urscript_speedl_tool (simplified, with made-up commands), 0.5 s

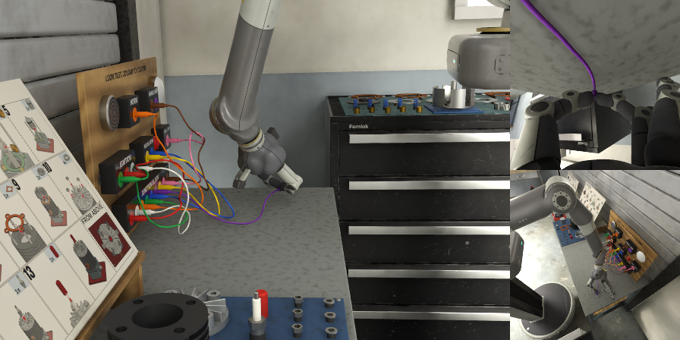R 53 382 1347, 37 75 55, -74 -12 67, 2, tips 0 -14 159, 30 110 168, 0 11 162, -30 109 170. Base. Camera 411, -1 24 97, 100 3 0

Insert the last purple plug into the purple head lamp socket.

speedl(in_tool([-0.012, 0.002, -0.014, 0.00, 0.00, 0.00]), a=5)
rq_move(255)
set_thumb([0.000, 0.000, 0.000])
set_index([0.000, -0.014, 0.008])
set_middle([0.000, 0.000, 0.000])
set_ring([0.000, -0.007, 0.003])
set_base([0.000, 0.000, 0.000])
